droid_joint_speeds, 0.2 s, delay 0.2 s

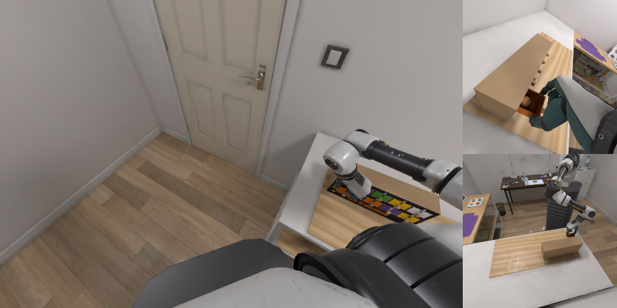R joints -22 76 99 -134 98 -26, 228 -543 127, 13 -13 -98, -75 -66 -1, 30, tips 15 15 124, 15 75 125, 7 45 63, -10 43 56, -22 42 51. Torso joints 449. Base. Camera 62 -30 745, 59 -19 -78, -31 -95 0

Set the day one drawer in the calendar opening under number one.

[0.12, -0.09, -0.10, -0.09, 0.04, -0.14, 0.84, 0.000, 0.000, 0.000, 0.000, 0.000, 0.000, 0.000, 0.000, 0.000, 0.000, 0.000, 0.000, 0.000, 0.000, 0.000, 0.000, 0.000, 0.000, 0.00]
